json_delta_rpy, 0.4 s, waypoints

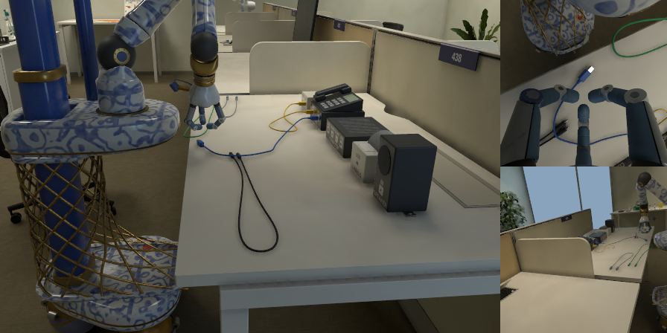R 311 -110 818, -4 30 -95, 79 60 15, 16, tips 0 -16 133, 14 8 133, -14 8 132. Base. Camera 334 -1367 1195, 8 92 -37, 100 -9 0

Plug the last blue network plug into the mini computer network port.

{"arm": {"position": {"x": -5.6, "y": 4.2, "z": -13.7}, "rotation": {"roll": -3.9, "pitch": -1.0, "yaw": 12.3}, "grip": 0.07, "thumb": {"thumb_x": 0.0, "thumb_y": 2.5, "thumb_z": -2.0}, "index": {"index_x": -4.0, "index_y": -2.0, "index_z": -2.5}, "middle": {"middle_x": 4.2, "middle_y": -2.5, "middle_z": -2.7}}, "base": {"forward": -0.2, "left": -0.1, "turn_left": 0.0}}
